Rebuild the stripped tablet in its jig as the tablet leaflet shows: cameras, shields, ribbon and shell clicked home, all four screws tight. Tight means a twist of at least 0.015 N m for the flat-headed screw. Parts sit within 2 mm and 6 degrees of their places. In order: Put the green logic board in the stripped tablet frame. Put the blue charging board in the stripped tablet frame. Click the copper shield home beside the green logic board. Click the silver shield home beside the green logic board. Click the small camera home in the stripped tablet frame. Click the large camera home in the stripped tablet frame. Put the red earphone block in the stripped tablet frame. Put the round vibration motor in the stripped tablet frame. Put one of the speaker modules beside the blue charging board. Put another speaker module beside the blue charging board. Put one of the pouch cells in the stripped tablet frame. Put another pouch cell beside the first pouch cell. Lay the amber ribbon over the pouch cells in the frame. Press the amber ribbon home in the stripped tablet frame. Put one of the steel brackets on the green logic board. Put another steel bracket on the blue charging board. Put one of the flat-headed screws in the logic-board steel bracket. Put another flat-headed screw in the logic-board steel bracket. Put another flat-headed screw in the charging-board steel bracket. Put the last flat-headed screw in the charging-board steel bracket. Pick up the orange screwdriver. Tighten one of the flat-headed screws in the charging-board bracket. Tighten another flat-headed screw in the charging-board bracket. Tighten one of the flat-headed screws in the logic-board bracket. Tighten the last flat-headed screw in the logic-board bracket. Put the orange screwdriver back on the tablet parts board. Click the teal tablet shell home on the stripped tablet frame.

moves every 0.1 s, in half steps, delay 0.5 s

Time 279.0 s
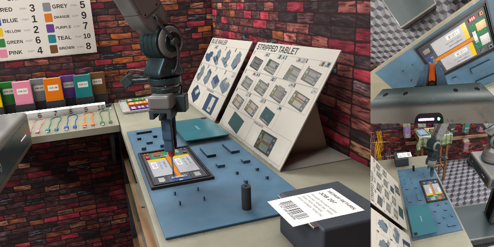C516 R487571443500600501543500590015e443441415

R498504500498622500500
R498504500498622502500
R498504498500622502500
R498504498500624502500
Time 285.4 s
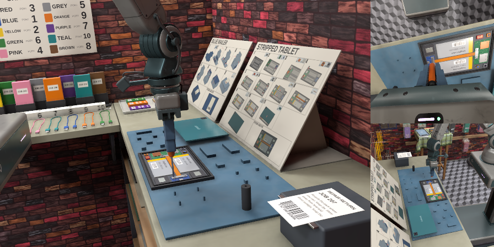C516 R487572443500600500488500599015e444443409

R500512500500590502500e498496542
R500512500500574500500
R498512500500550500500
R498512500500538500500
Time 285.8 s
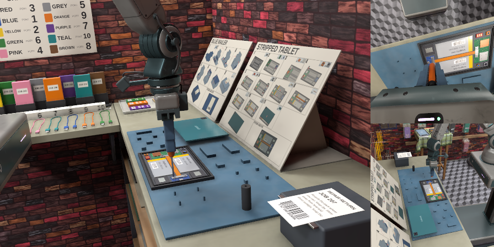C516 R487572443500600500495500600015e444442410

R500512500500536500500
R500512500500536502500
R500512500500538502500
R498512500500560500500
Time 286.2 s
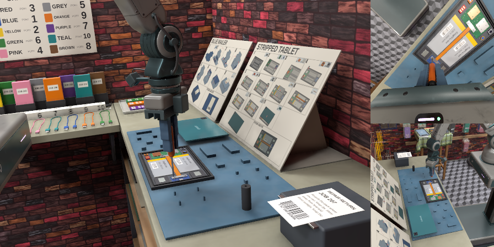C516 R487572443500600500549500587015e443440416

R498512500500582500500
R498512500500572502500
R500512500500550502500
R500512500500538500500
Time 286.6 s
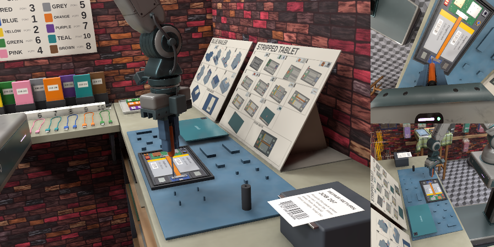C516 R487572443499600500572500569015e442440420

R498512500500536500500
R498512500500534500500
R500512500500538502500
R500512498500562502500
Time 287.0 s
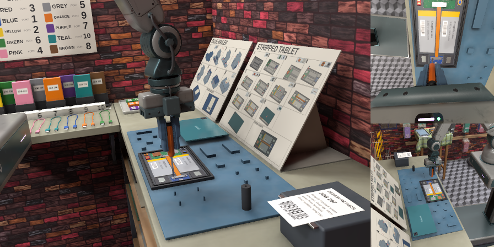C516 R487572443500600500596500528015e441439425

R498512500500586502500
R498512500500598500500
R498512500500596502500
R500512500500574502500
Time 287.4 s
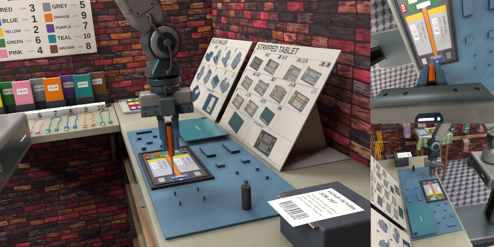C516 R487572443501600500600499503015e440439427

R500512500500550502500
R498512500500538500500
R498512500500534500500
R498512500500534502500
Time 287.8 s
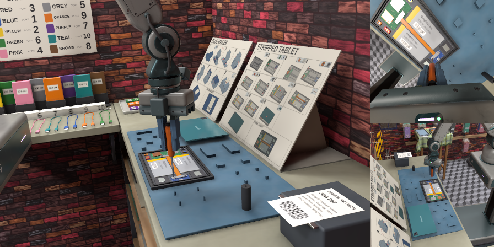C516 R487571443501600500584500445015e439439434

R502500500500494500500
hold
hold
hold
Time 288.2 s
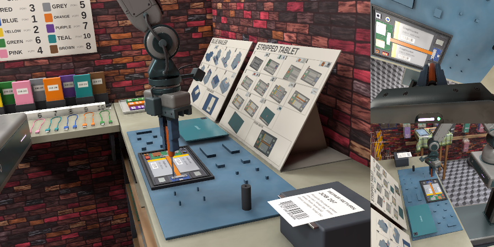C516 R487571443501600500558500419015e438439437

hold
R500508502500512502500
R498512502500530502500
R498514502500554502500
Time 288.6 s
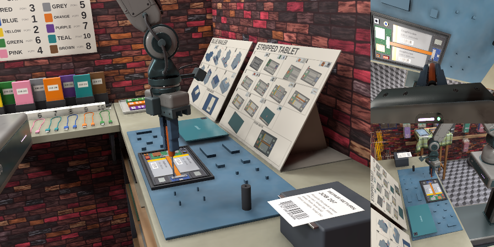C516 R487571443501600500558500419015e438438436

R498514500500566500500
R498514500500548500500
hold
hold
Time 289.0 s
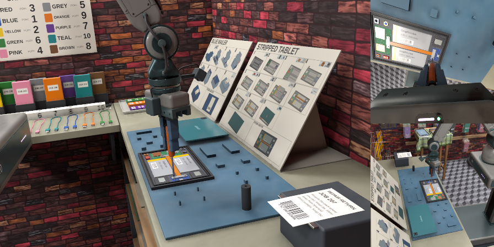C516 R487571443500600500553500415015e438439438

hold
R500510500500490502500
R500504500500480502500
R498498500500482502500
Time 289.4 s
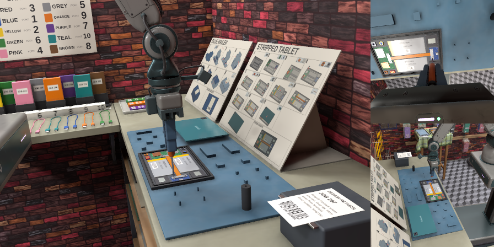C516 R487571443501600500520500402015e437439441

R498494502502484500500
R497490510502468500500
R496490520500444500500
R493492530500418500500
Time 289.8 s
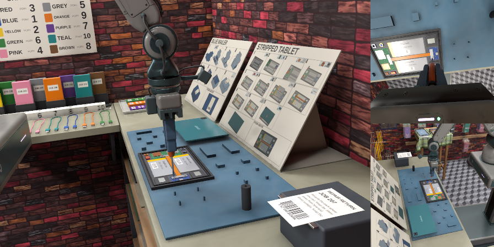C516 R487571443500600500525500403015e437439440

R490496539500400500500
R490498543500392498500
R490498545500392498500
R488500545500392500500
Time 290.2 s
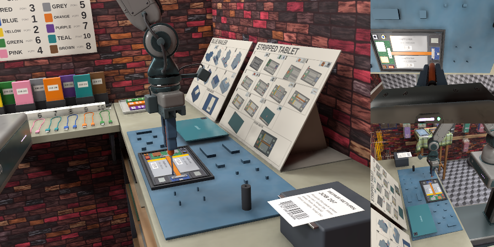C516 R487570444499600500544500410015e437438438

R488500545500392500500
R490500543500392500500
R490500543500392500500e510506495
R490500545502392500500e512508495
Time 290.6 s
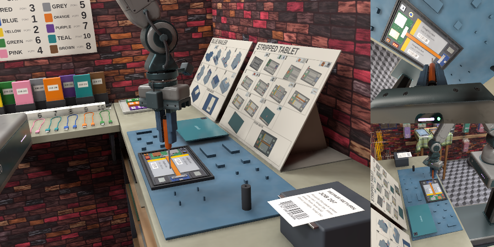C516 R485569453500600500593500462015e437437436

R490500545502392500500e513510491
R490500543500392500500e515514489
R488502543500394500500e519516490
R488502539500404500500
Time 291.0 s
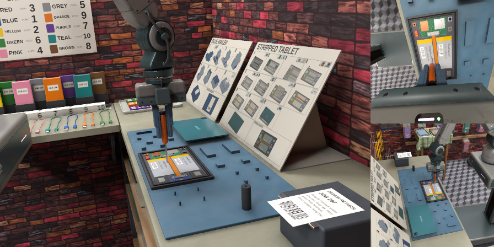C516 R482569462500600500592500540015e439439434

R493502535502418498500
R494504522502440500500
R497506512500462500500
R500504504500482500500
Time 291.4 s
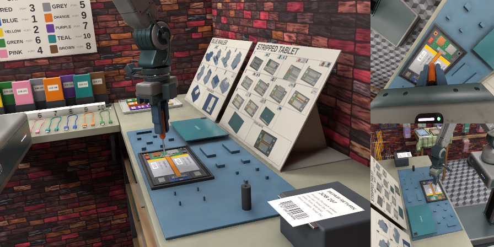C516 R480569472500600500536500593015e442441432

hold
hold
hold
R498504498
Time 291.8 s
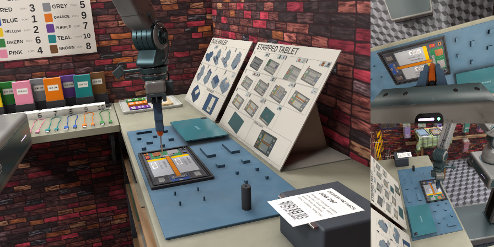C516 R478570478500600500483499598015e445444431

R498508498
R498508498
R500504500
hold
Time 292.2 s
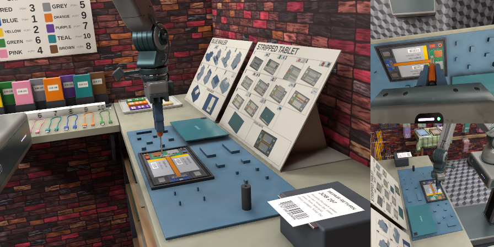C516 R478570478500600501478499598015e446444430

hold
R500504500500550500500
R500506500500600500500
R500506500498620500500
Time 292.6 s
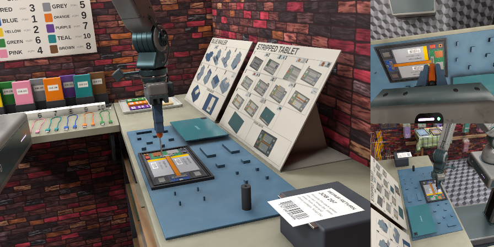C516 R478571478500600501478499598015e446444431

R500506500498622502500
R500506500500622502500
R498506500500622500500
R498506500498622500500
R498506500498622502500
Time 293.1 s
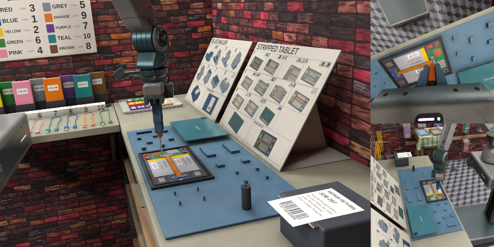C516 R478571478500600501512499599015e444443434

R498506500500622502500
R498506500500624502500
R498506500500624502500e476502546
R498506500500622502500
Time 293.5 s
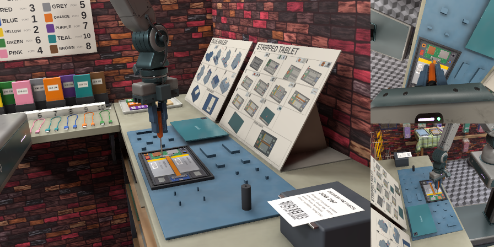C516 R478571478500600501590499544015e438441444

R498506500500622500500
R498506500500622502500
R498506502500622502500
R500504500500622502500
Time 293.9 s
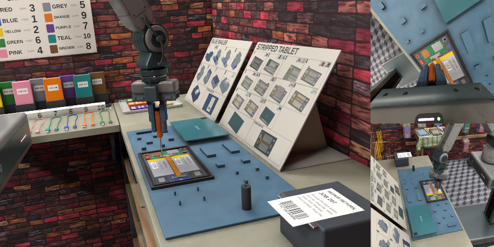C516 R479571478500600500591500458015e433440452

R498502500500622500500
R498502500500622500500
R498502500500622500500
R498502502500622502500
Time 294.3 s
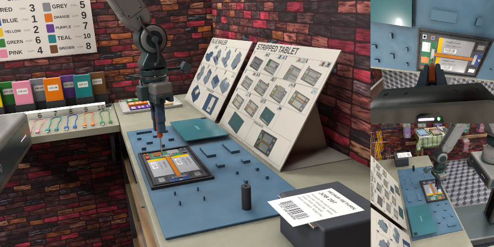C516 R479571478500600501536500407015e429441458

R498502502500622502500
R498502502500620500500
R498502502500620500500
R500502500500622500500e473528550
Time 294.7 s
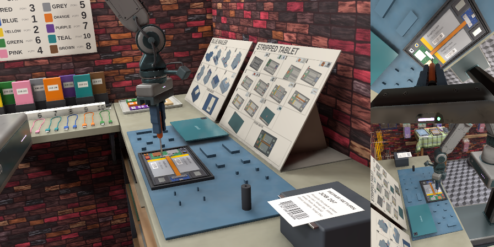C516 R479571478501600501441501419015e423443468

R500502500500622502500
R500502502500620500500
R498502500500620500500
R498502500500612500500
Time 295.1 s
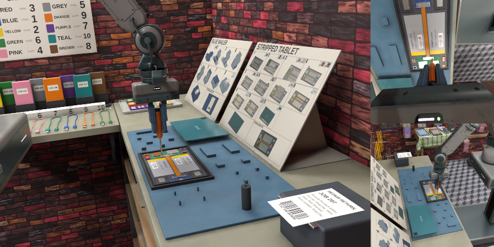C516 R479571478501600500401501483015e419446475

R500498500500572502500
R500494502498520502500
R500494500500456500500
R500496500500406500500
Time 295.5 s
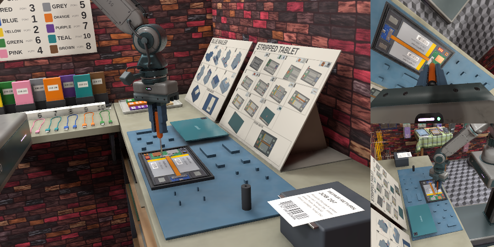C516 R479571478501600500425500566015e414451484

R500498498500384500500e519474466
R500500500500380500500
R500500500500378500500
R500498498502378500500
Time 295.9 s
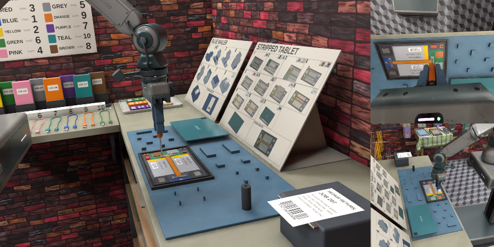C516 R479571478501600500468500595015e411454488

R500498498502380500500
R500500500500380500500
R500500500500380500500
R502498500500380500500
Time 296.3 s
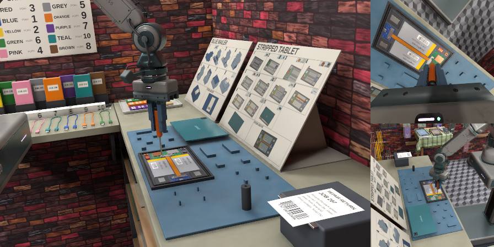C516 R478570478501600500407501536015e416448480

R500498500500380500500e521488466
R500500500500380500500
R500500500500380500500
R500500500500380500500
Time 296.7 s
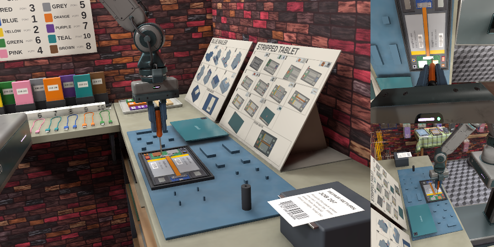C516 R478570478500600500413500450015e422443470

R500498500500380500500
R500500500500380500500
R500500500500380500500
R500500500500380500500
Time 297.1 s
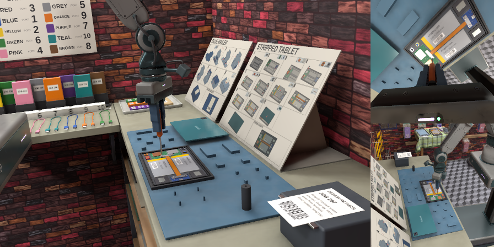C516 R478570478500600500473500404015e425441465

R498500500500380500500
R500500500500380500500
R500500498500380500500e519504468
R500500498500380500500
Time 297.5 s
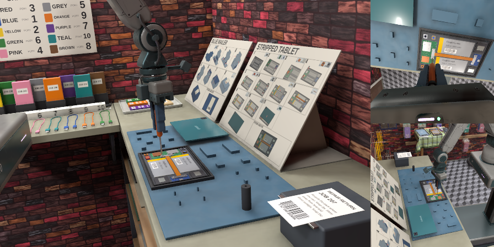C516 R478571478500600500566500424015e432440454

R498500500500380500500
R498500500500380500500
R500500500500380500500
R500498500500380500500
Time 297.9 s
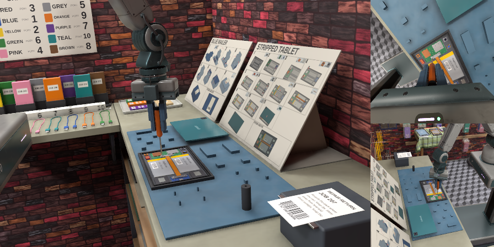C516 R478571478500600500600500503015e436440446

R500498498500380500500
R500500498502388500500
R500500500502428500500
hold
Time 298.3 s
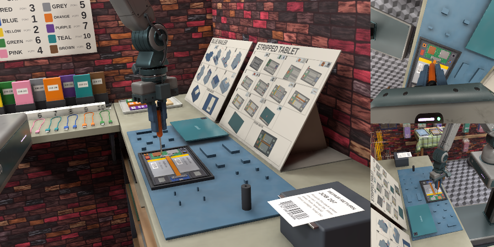C516 R478571478500600500561500579015e441442438

R500498502500496500500
hold
hold
R500506498
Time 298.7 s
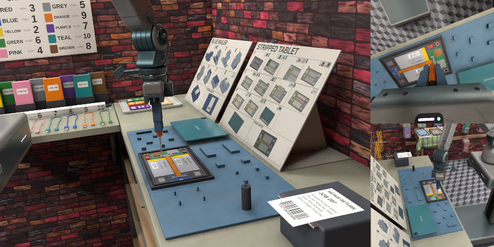C516 R478570478500600500491500600015e445444432

R500510498500508500500
R500508500498548500500
R500504500498594500500
R500502500500616500500e474486548
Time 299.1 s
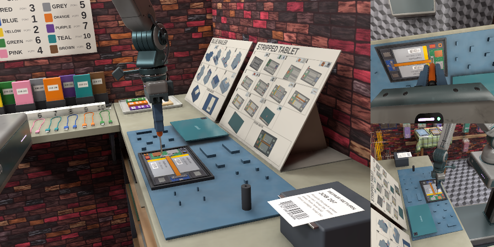C516 R478570478500600500479500598015e445444430

R500502500500620500500
R500502500498620500500
R500502500498620500500
R500502500500622500500
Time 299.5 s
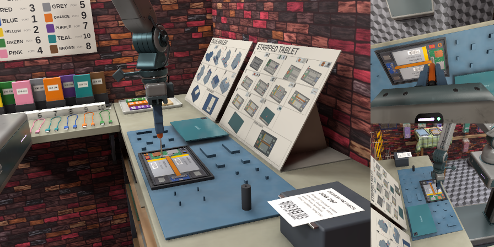C516 R478572478500600500502500600015e444444434

R498502500500622500500
R498502500500620500500
R498502500500620502500
R500502500500620502500
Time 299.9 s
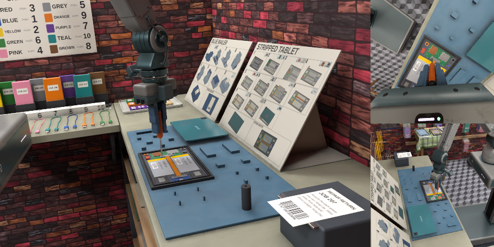C516 R478572478500600500578500562015e439441443

R500502500500620502500
R498502500500620500500
R498502500500620500500
R498502500500620502500
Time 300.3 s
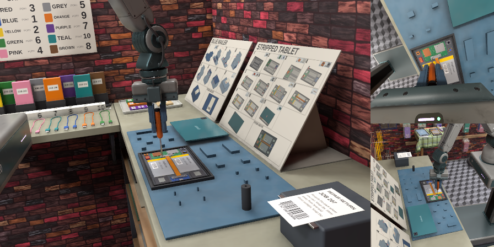C516 R478571478500600500598500479015e434440451

R500502500500622502500
R498502500500622502500e474512548
R498502500500620500500
R498502500500620500500
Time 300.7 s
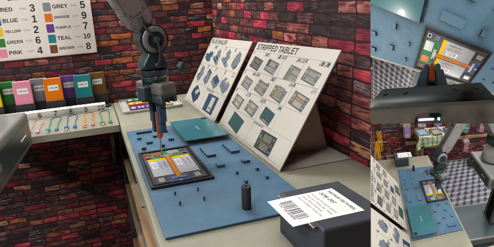C516 R479571478500600501555500417015e431441456

R500502500500620502500
R500502502500620502500
R498502502500620500500
R498502502500620500500
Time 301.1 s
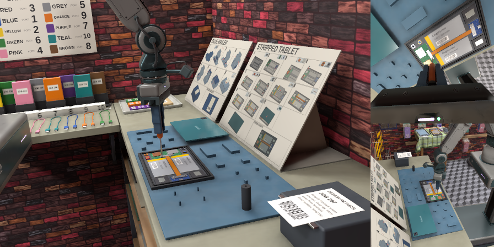C516 R479571478500600501460501409015e424443467

R500502500500620500500
R500502500500620502500
R500502500500620500500
R500502500500620500500
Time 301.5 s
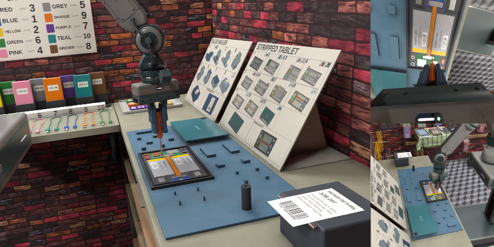C516 R479571478500600500407500463015e420445474

R500502500500612500500e474534542
R500498500498572500500
R500494500498520500500
R500494500500454500500
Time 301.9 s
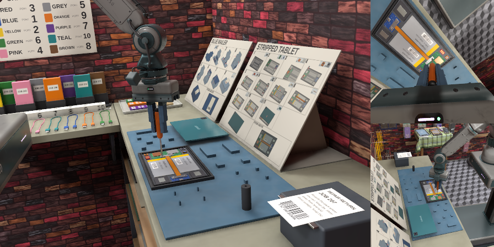C516 R479571478501600500418500557015e414451484

R500498498500406500500
R500498498500384500500
R498498500500380500500
R500498500502380500500
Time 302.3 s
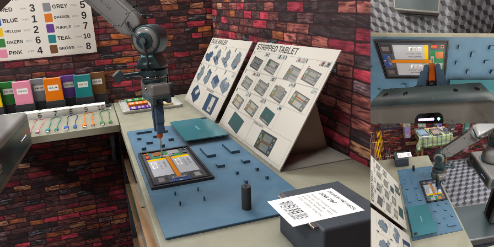C516 R479571478501600500467501595015e410456490

R500500500500380500500
R500500500500378500500
R500500500500378500500
R500498498500380500500
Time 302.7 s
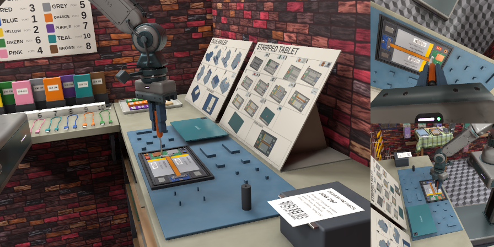C516 R479570478501600499423501564015e413451484

R500498500500380500500e521486464
R500500500500380502500
R500500500500380500500
R500500498500380500500
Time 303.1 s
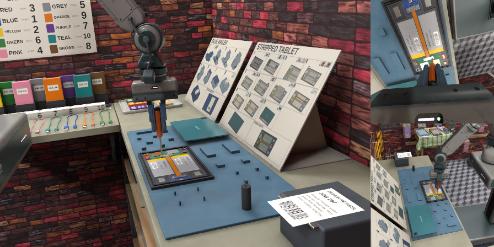C516 R478570478501600500405501470015e420444473

R498498498500380500500
R500498500500380500500
R500500500500380500500
R500500500500380500500
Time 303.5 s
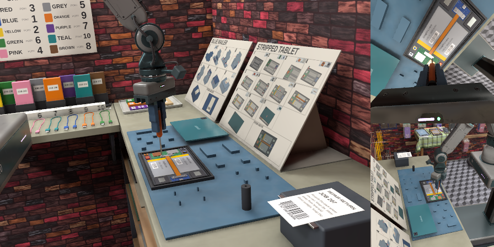C516 R478571478500600500462500407015e425442465

R500500500500380500500
R500500500500380500500
R500500500500380500500e519502468
R500500500500380500500
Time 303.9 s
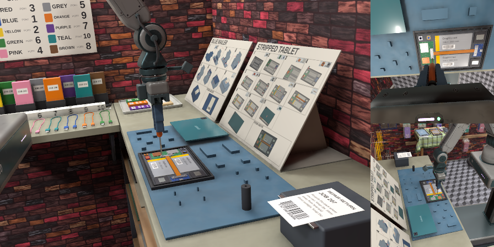C516 R478570478500600500548500412015e430440456

R500500500500380500500
R500500498500380500500
R500500498500380500500
R500500500500380500500
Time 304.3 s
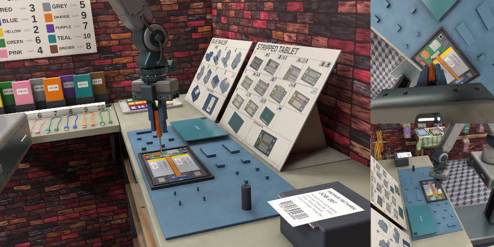C516 R478571478500600500598500481015e435440449

R500498500500380500500
R500498500500380500500
R498500500500388500500e519510468
R498500500500428500500
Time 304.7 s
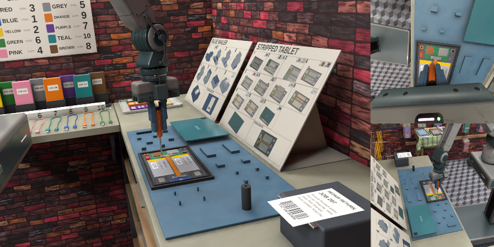C516 R478571478500600500577501564015e440441441

hold
R500500500502496500500
hold
R500500498500500500500
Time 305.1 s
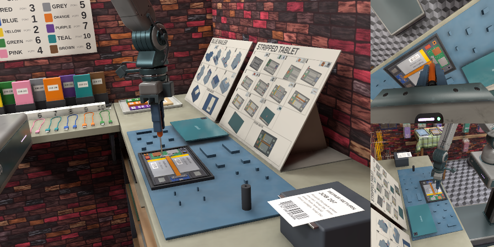C516 R478571478500600499500501600015e444443433

R500500500
R500504500
R500508500500508500500
R500508500500548500500
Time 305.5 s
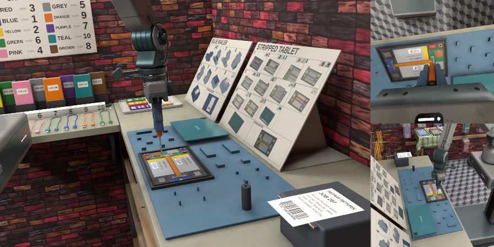C516 R478571478500600500479500598015e445444431

R500506500500594500500
R500506500500618502500
R500506500500622502500
R500506500500622500500
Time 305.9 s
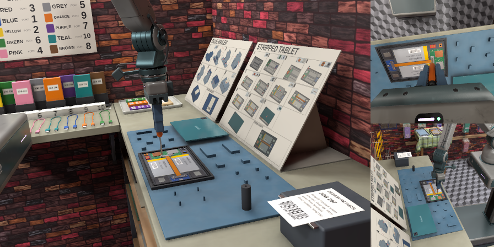C516 R478571478500600500479500598015e445444432

R500506500498622500500
R500506500498622500500
R500506500500622500500e476496548
R500506500500622500500
